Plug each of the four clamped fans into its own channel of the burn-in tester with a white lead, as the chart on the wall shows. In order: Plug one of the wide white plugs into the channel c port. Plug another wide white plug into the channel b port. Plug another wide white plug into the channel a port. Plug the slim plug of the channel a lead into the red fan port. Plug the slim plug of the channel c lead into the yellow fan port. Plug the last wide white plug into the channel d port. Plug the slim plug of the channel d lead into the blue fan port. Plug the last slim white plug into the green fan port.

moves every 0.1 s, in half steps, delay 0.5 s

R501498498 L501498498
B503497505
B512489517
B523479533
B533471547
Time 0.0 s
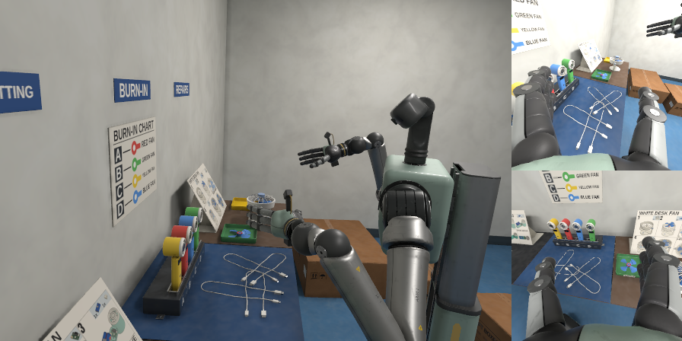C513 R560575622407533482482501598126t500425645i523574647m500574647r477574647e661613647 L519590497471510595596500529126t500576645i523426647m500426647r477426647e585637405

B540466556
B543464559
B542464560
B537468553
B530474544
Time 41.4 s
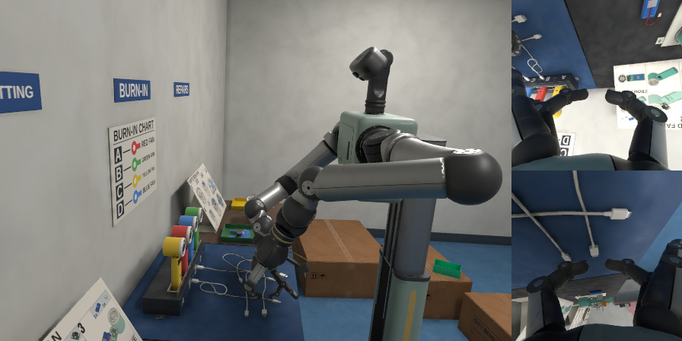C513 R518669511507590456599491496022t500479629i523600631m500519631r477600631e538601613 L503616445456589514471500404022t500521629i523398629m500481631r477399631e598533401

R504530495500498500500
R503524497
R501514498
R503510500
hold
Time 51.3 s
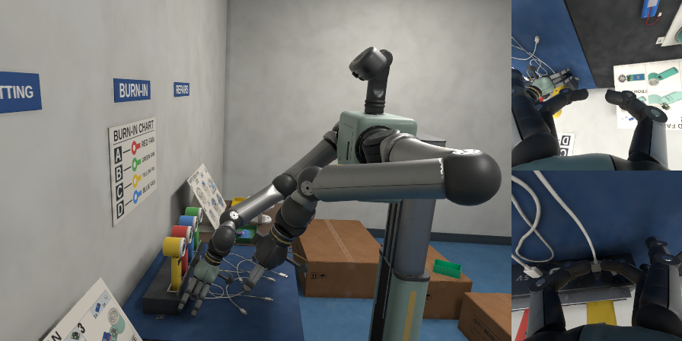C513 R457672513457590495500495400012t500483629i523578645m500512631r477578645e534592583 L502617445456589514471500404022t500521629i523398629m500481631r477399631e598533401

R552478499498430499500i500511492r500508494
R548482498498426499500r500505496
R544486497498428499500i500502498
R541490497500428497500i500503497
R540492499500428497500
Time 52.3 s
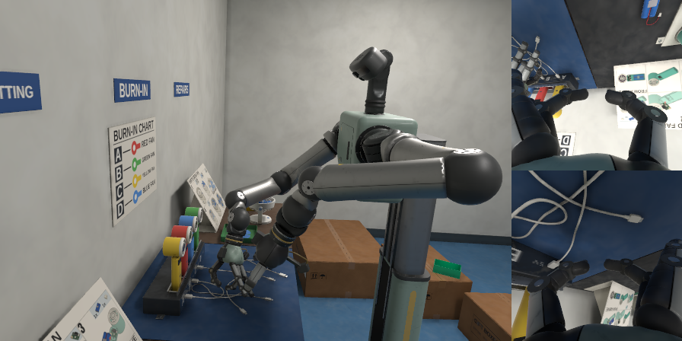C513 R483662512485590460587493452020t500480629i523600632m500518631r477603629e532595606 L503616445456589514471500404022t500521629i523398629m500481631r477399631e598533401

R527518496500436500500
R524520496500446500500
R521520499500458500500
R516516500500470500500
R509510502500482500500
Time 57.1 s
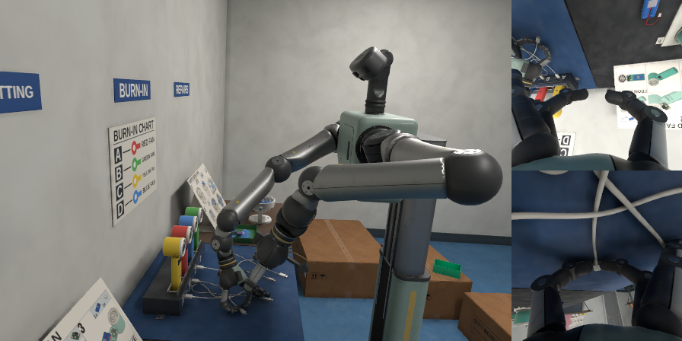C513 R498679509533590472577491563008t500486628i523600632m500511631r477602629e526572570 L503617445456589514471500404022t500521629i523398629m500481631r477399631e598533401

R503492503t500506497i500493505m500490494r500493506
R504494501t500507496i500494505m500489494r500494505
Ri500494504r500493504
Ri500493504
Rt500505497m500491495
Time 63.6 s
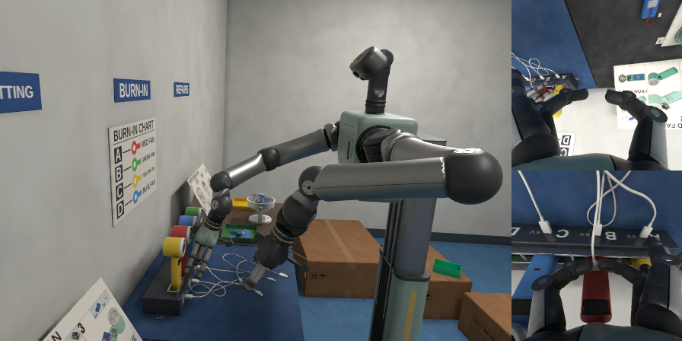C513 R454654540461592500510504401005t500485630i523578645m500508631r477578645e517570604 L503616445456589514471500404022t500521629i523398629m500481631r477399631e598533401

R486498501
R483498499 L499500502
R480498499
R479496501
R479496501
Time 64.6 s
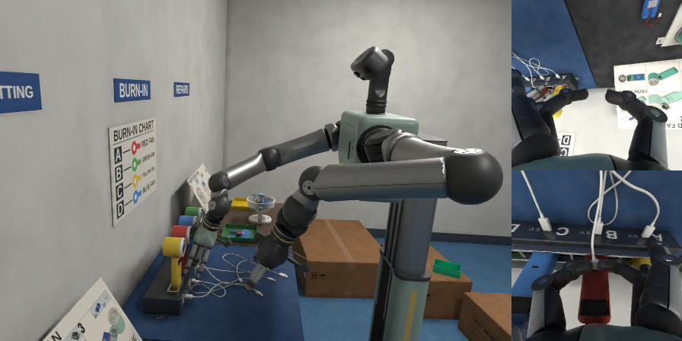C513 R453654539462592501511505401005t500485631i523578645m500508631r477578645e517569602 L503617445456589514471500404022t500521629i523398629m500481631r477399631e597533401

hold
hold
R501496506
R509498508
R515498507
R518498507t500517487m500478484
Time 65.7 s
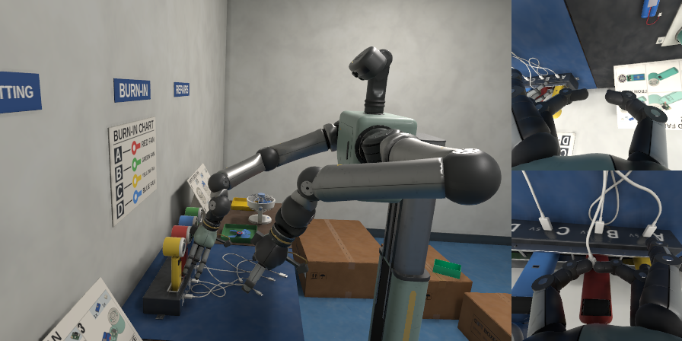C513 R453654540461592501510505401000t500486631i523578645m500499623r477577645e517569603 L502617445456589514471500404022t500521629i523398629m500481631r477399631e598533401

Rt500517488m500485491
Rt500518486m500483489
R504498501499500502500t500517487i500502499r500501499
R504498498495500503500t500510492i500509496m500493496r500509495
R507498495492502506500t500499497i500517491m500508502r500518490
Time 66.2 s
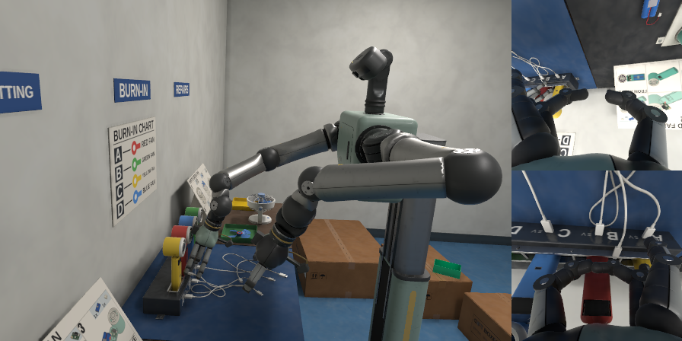C513 R454654540461592501510505401000t500487631i523576646m500500626r477577646e517570604 L503617445456589514471500404022t500521629i523398629m500481631r477399631e598533401

R510498488487502510500t500494498i500519489m500517504r500519489
R512502482481502513500t500493498i500515490r500513491
R511506480479504513500t500494500i500510492r500509493
R507510479479504513500i500506495r500504496
R504512480481502513500m500502501r500507494
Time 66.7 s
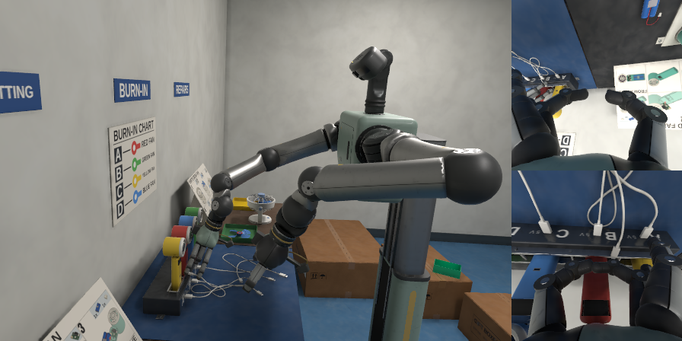C513 R454654539460592499510503401000t500487631i523582643m500501626r477581643e517570605 L503617445456589514471500404022t500521629i523398629m500481631r477399631e598533401

R501516483484502513500i500503497r500504496
R499514489488502508500
R498516496493500505500
R496516499i500503497
R497514500
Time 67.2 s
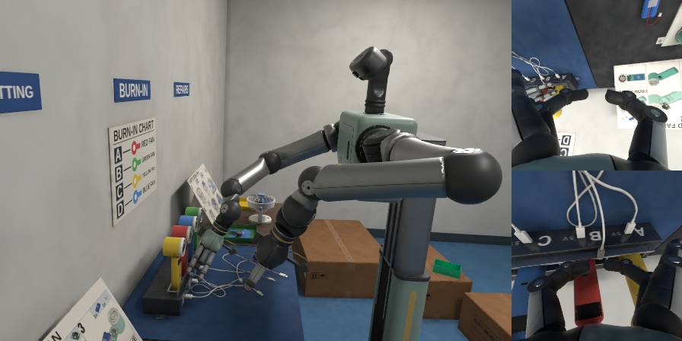C513 R456656533449584484507485401018t500481629i523601631m500517630r477600631e521576615 L503617445456589514471500404022t500521629i523398629m500481631r477399631e598533401

R499508502
R500504503
R502500501i500503497
hold
hold
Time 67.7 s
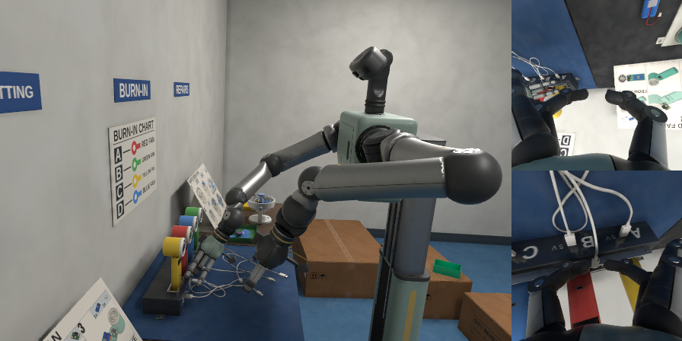C513 R455661531445581479507480402019t500481629i523600631m500518631r477603629e522579616 L503617445456589514471500404022t500521629i523398629m500481631r477399631e598533401

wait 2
R500500500
Rt500502500i500502498m500498500
R502500501t500505500m500495500
Rt500505500
Rt500504500m500495500
Rt500504500m500495500
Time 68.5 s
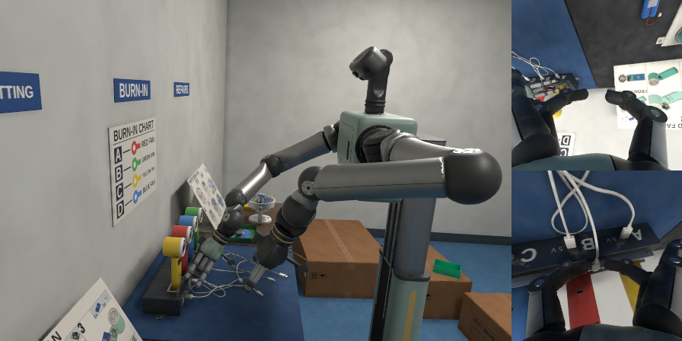C513 R455662531445581479508480402019t500480629i523601631m500518631r477603629e522579615 L503617445456589514471500404022t500521629i523398629m500481631r477399631e598533401

Rm500495500
Rt500504500m500495500
Rt500500499m500498499
Rt500502497i500501499m500494496r500497503
Rt500505496i500498502m500491493r500495505
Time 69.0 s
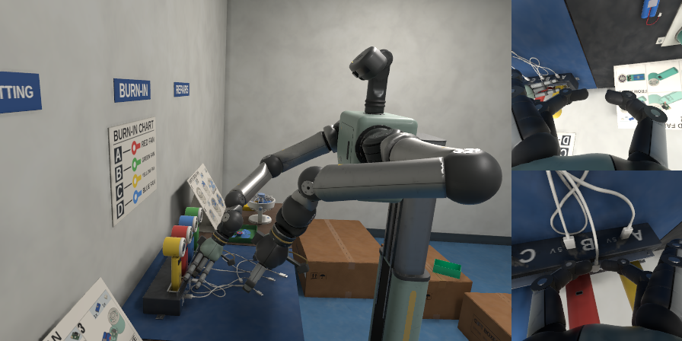C513 R454662530445581479508480402010t500485629i523600632m500513631r477603629e522579615 L503617445456589514471500404022t500521629i523398629m500481631r477399631e598533401

Rt500506496i500494504m500490493r500494505
Rt500507496i500493505m500489494r500494505
Ri500494505r500494505
Ri500493504m500490494r500493505
Ri500493504
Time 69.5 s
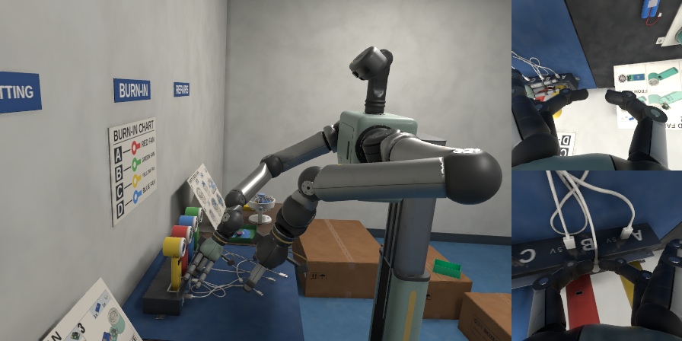C513 R455662530445581479508480402006t500486629i523600632m500510631r477602629e522579615 L503617445456589514471500404022t500521629i523398629m500481631r477399631e598533401

Ri500494504r500494504
Ri500493504r500494504
hold
Ri500497502
Ri500497501
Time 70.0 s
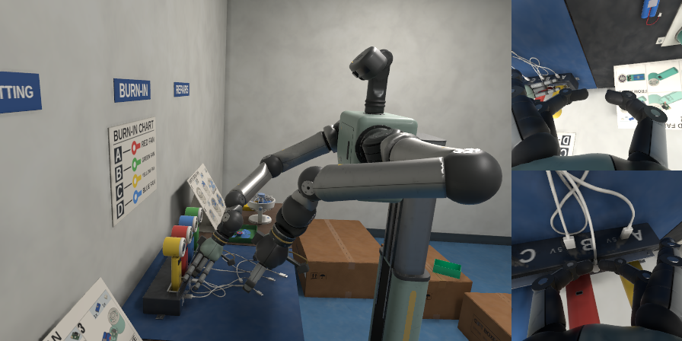C513 R455662530445581479508480402006t500486629i523591638m500510631r477594637e522579615 L503617445456589514471500404022t500521629i523398629m500481631r477399631e598533401

hold
Rt500508495i500499500m500488493r500501499
R506496502t500512493i500499500m500483489
R509494502r500500499
R513490506503500497500i500498501m500482488r500498501
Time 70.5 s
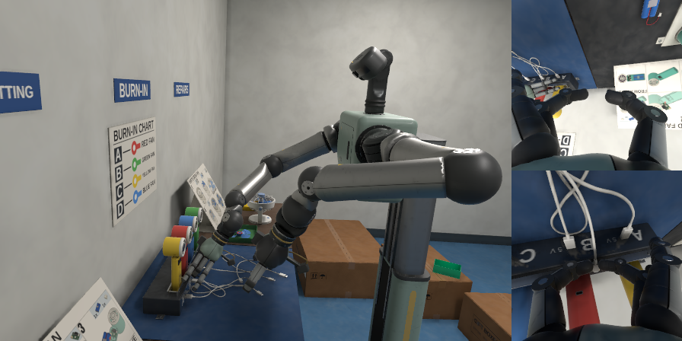C513 R455662530445581479508480402006t500486629i523581644m500510631r477585642e522579615 L503617445456589514471500404022t500521629i523398629m500481631r477399631e598533401

R517484511505498494500t500512492r500496502
R514480517508496491500r500495503
R511478525513496487500
R507476526514496486500
R504478524513496487500
R499480523512496489500
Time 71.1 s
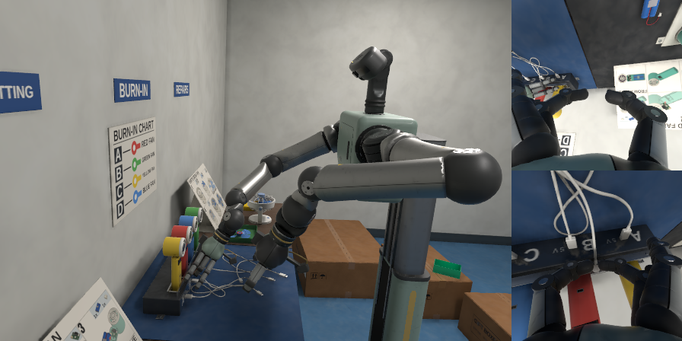C513 R457661531446582480508481402006t500486630i523578645m500510631r477584642e522579616 L503617445456589514471500404022t500521629i523398629m500481631r477399631e598533401

R496482520510496490500
R496486515506498492500
R496492507504500495500
hold
hold
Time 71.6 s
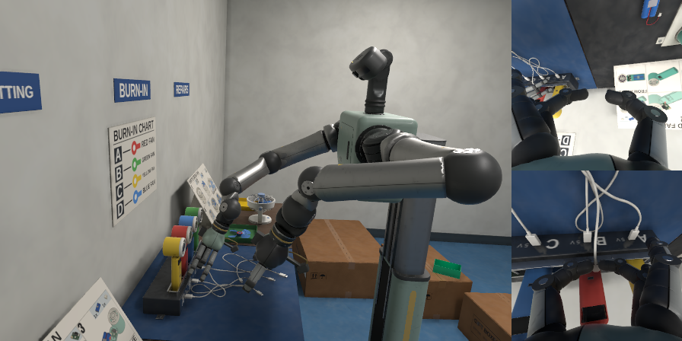C513 R458656537456589488510491401006t500486630i523578645m500510631r477580645e520575615 L503617445456589514471500404022t500521629i523398629m500481631r477399631e598533401

hold
hold
hold
R500498503500498497500
R497498503499498494500
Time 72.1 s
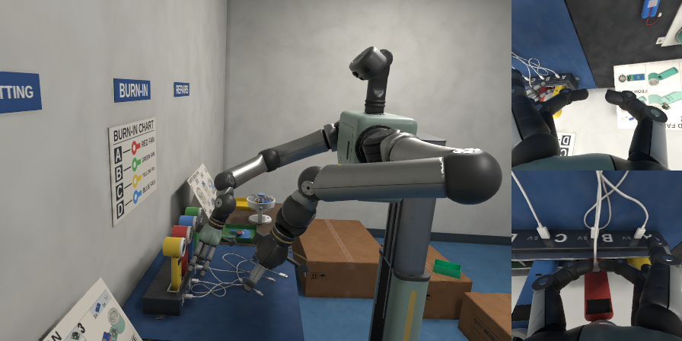C513 R457654540461591491511495401006t500486630i523578645m500510631r477580645e519572612 L503617445456589514471500404022t500521629i523398629m500481631r477399631e598533401

R493500502499498494500
R492500501
R492500501500500500500
R493498502
hold
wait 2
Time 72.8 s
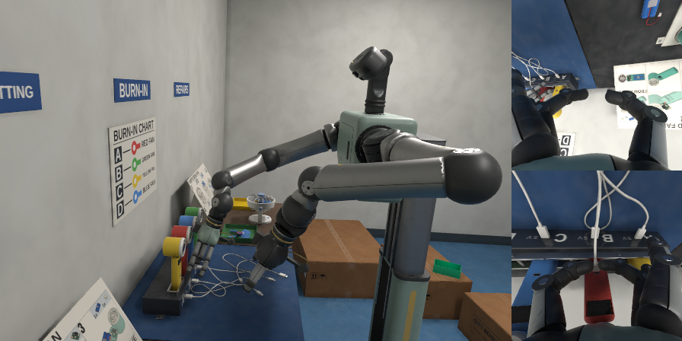C513 R456654540464593491512495401006t500486630i523578645m500510631r477580645e518572611 L503617445456589514471500404022t500521629i523398629m500481631r477399631e598533401

hold
hold
R499498504t500516489m500477484r500501499
Rt500517488m500476482
R496498505r500500499
Rm500475482r500498500
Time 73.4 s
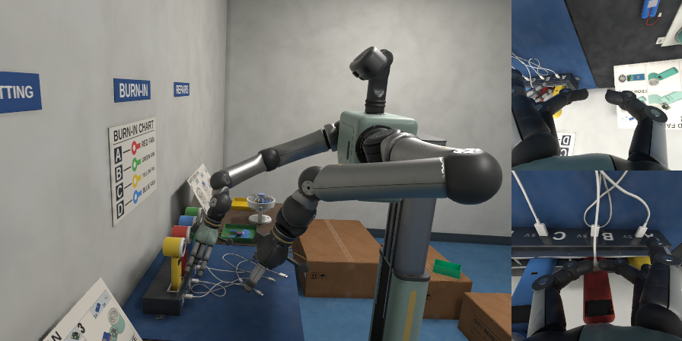C513 R455654540464593491512495401006t500486630i523578645m500510631r477580645e518571610 L503617445456589514471500404022t500521629i523398629m500481631r477399631e598533401

hold
hold
hold
R496498502502500501500
R495498503504500501500
R495498503507502501500
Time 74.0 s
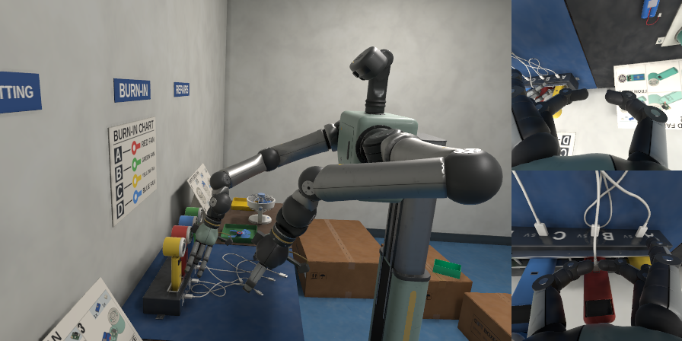C513 R454654540464593491512495401006t500486630i523578645m500510631r477578645e518571610 L503617445456589514471500404022t500521629i523398629m500481631r477399631e598533401

R493498502507502501500
R493498502504500501500
R492498504
R492498504499500502500
R489498504497502500500
R487498503497502500500
R486496501
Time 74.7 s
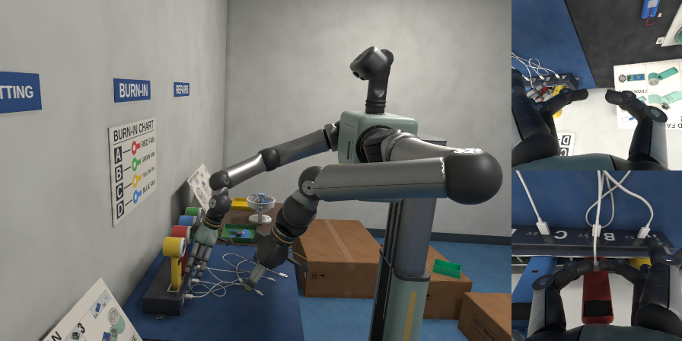C513 R454654540464593495512499401006t500486630i523578645m500510631r477578645e518570606 L503617445456589514471500404022t500521629i523398629m500481631r477399631e598533401

R485496503
R483496502
R483498502
R485496503
R485496503
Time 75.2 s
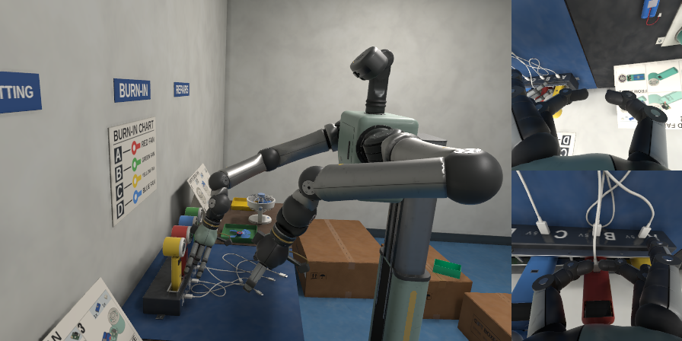C513 R454654540464593494512499401006t500486630i523578645m500510631r477578645e518571606 L503616445456589514471500404022t500521629i523398629m500481631r477399631e598533401

hold
hold
R489496504t500509495m500486492
R492496506t500500501m500499500
R496498507t500499500m500501500
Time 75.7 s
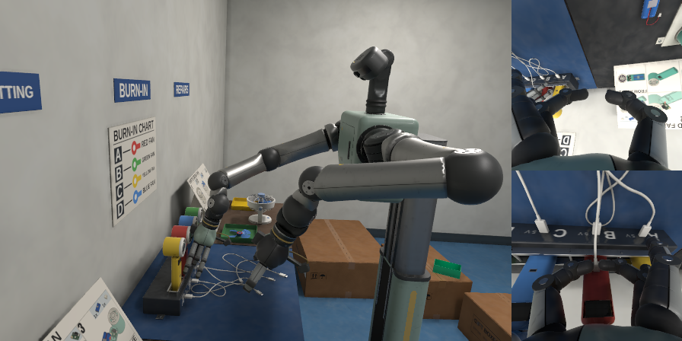C513 R453654540464593494512499401006t500487630i523578645m500510631r477578645e518570606 L503616445456589514471500404022t500521629i523398629m500481631r477399631e598533401

R501498508
R514494509500496500500t500498500m500501500e499494514
R524488509500492500500t500498500i500502499m500501500r500502499
R535484511499484502500t500495500i500505498m500505500r500505498
R545484511499474502500i500514492m500506499r500514493
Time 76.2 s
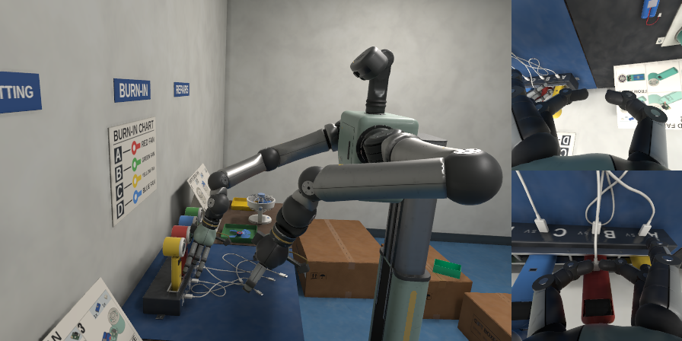C513 R452654540463593494512498401006t500487630i523578645m500510631r477578645e517570606 L503617445456589514471500404022t500521629i523398629m500481631r477399631e597533401

R553486518497464500500i500515491m500504499r500516491
R557488519497456500500t500498499i500513491r500513491
R556494523497448500500i500512491r500511491
R555498524497442500500i500509493r500508494
R551504526496440499500r500506495
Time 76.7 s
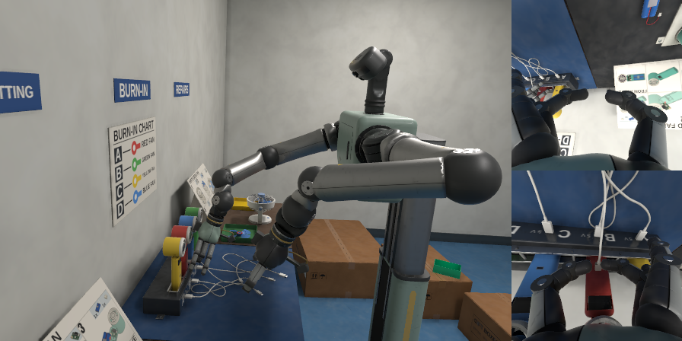C513 R458652542464593491521498402013t500483630i523581644m500514631r477581643e517570612 L503617445456589514471500404022t500521629i523398629m500481631r477399631e598532401

R547510525496440499500i500503497r500503498
R544514528496440499500e514488545
R540516527496442499500i500501499
R538520526497440497500
R537522525497440497500
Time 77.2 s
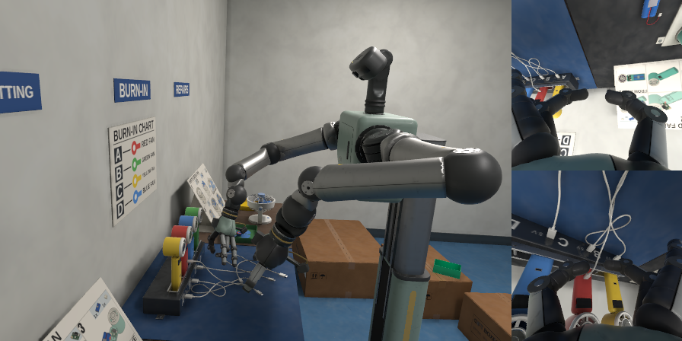C513 R473650547472592473563497422019t500481629i523600631m500517631r477601631e521569632 L503617445456589514471500404022t500521629i523398629m500481631r477399631e598532401

R534524525497442497500
R531530525497442497500
R531534523497444497500
R528538520498448499500
R523536516498456499500
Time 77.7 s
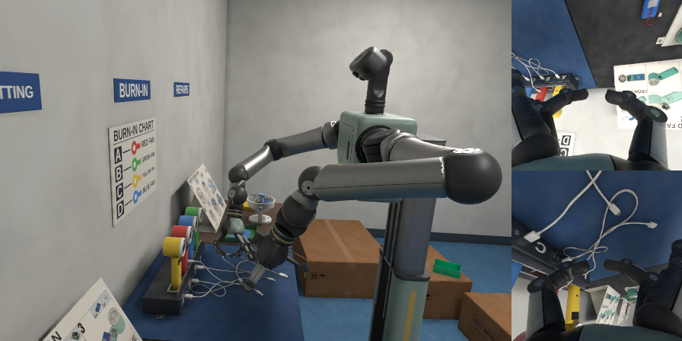C513 R485655553493591460595493469019t500481629i523602629m500517631r477602629e525567644 L503617445456589514471500404022t500521629i523398629m500481631r477399631e598533401

R517532514498466499500
R512524510498476499500
R509516505500486500500
R505510504
R503502503
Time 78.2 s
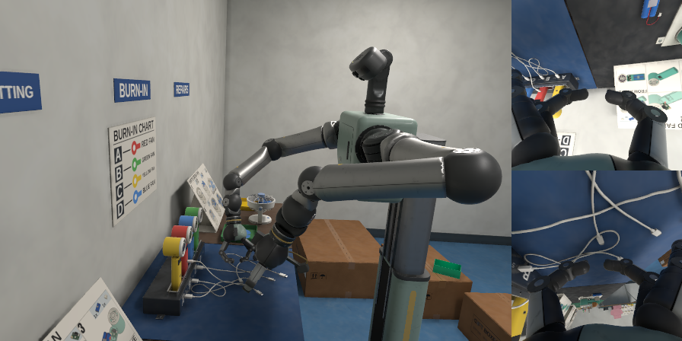C513 R493665559516590460598491520019t500481629i523602629m500517631r477602630e524566641 L503617445456589514471500404022t500521629i523398629m500481631r477399631e598533401

hold
hold
hold
R503506497500498500500
R504516493
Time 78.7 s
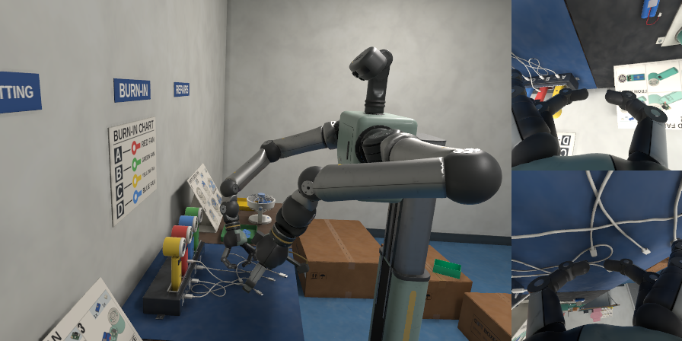C513 R495670561523590462593491535019t500481629i523602629m500517631r477602630e522567636 L503617445456589514471500404022t500521629i523398629m500481631r477399631e598533401

R505526488502496501500
R506532487502494501500
R505528488
R504524495
R504518498
R503510500
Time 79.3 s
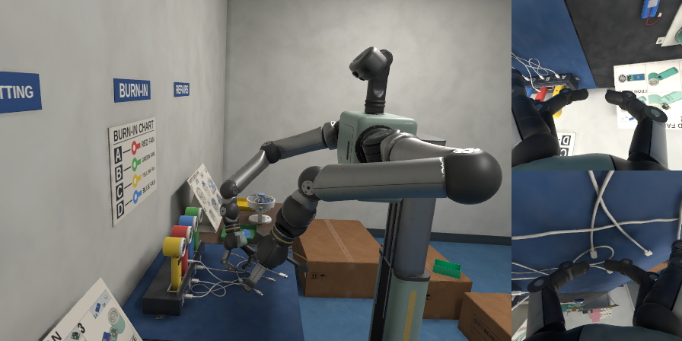C513 R495672559523590463593491536019t500481629i523602629m500517631r477602629e522568634 L503617445456589514471500404022t500521629i523398629m500481631r477399631e598533401

hold
R502500501
Rt500500501
hold
hold
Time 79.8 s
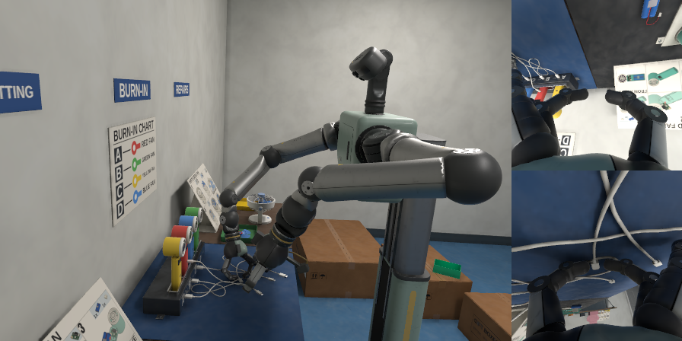C513 R496679557524590464592491539019t500481629i523602629m500517631r477602630e522572629 L503617445456589514471500404022t500521629i523398629m500481631r477399631e598533401

R504498501
Rt500501501m500498500
R503500500t500505500m500495500
R502504501
Rm500495500
Rt500503500m500495500
Rt500503501m500498500
Rm500501500
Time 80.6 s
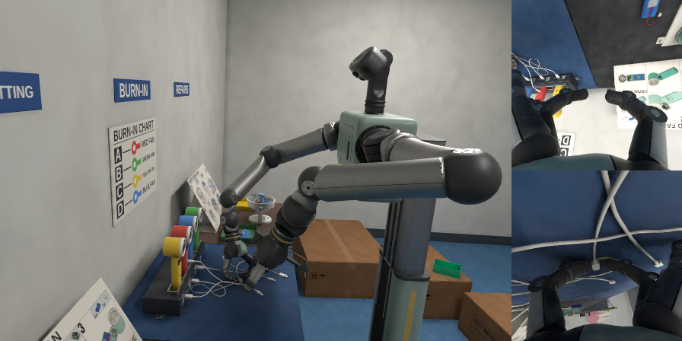C513 R496679557524590464592491539017t500482629i523602629m500516630r477602630e522572629 L503617445456589514471500404022t500521629i523398629m500481631r477399631e598533401

Rt500504500
Rt500500499m500497498
R507502504t500502498i500498502m500492496r500496503
R506498502i500496504m500492497r500494505
R506496502i500494505m500493497r500494505
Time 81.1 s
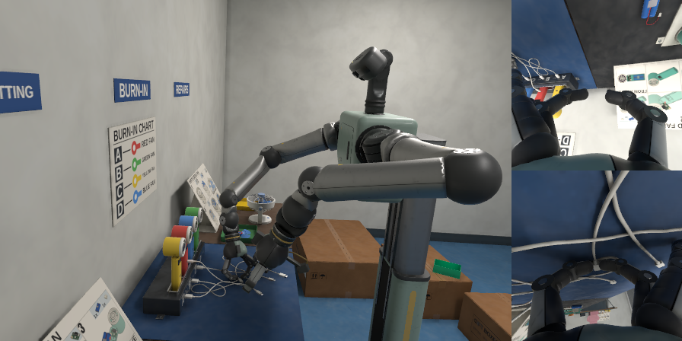C513 R495680556524590464592492539007t500486629i523602629m500511631r477602629e522572628 L503617445456589514471500404022t500521629i523398629m500481631r477399631e598533401

R503494503t500504498i500494505m500492497r500494505
R502494501t500503498i500494505m500494497r500494505
Rt500503499i500494505m500495498r500493505
Ri500493505r500496503
Rt500504498i500495504m500494497
